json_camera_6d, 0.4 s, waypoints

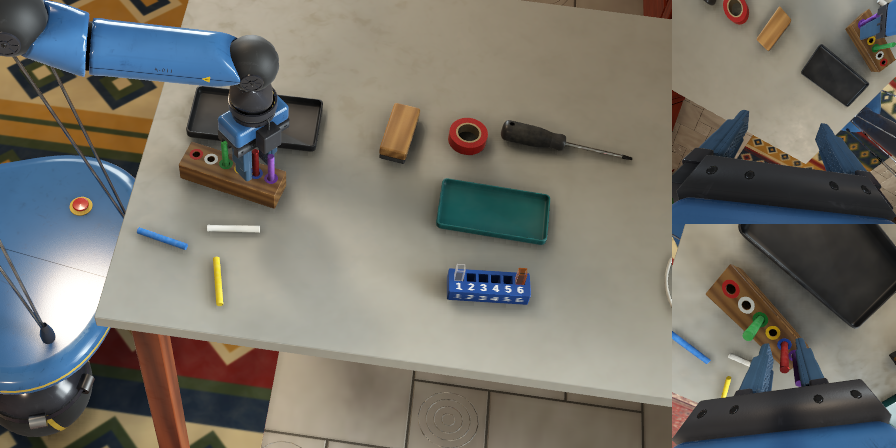R -123 -93 1701, -4 56 83, 77 -51 38, 33. L 9 -404 1665, -2 57 82, -96 22 -17, 94. Camera 1424, 4 -56 -83
{"right": {"position": [-0.123, -0.093, 1.701], "rotation": [-0.641, -0.648, 0.412, 0.767, -0.515, 0.384], "gripper": 0.033}, "left": {"position": [0.009, -0.404, 1.665], "rotation": [0.276, 0.794, -0.541, -0.961, 0.217, -0.172], "gripper": 0.094}}

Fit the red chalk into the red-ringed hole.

{"right": {"position": [-0.123, -0.088, 1.708], "rotation": [-0.640, -0.649, 0.410, 0.767, -0.515, 0.383], "gripper": 0.006}, "left": {"position": [0.009, -0.404, 1.666], "rotation": [0.276, 0.794, -0.542, -0.961, 0.217, -0.172], "gripper": 0.094}}
